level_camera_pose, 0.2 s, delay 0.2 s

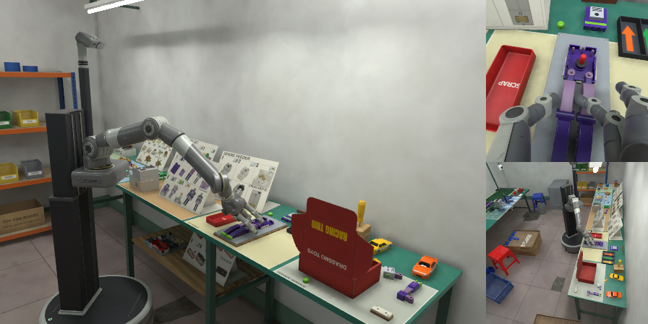R 18 694 1637, 39 80 45, 75 1 -66, 29, tips 0 -27 176, 30 96 175, 0 26 178, -30 95 175. Base. Camera 1558, 1 24 97, 100 -3 0
R504674659539580545575501434029t500500500i500500500m500500500r500500500 B500500500

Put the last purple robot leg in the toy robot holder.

R505671659539580545575501434031i500514493m500501500r500514493
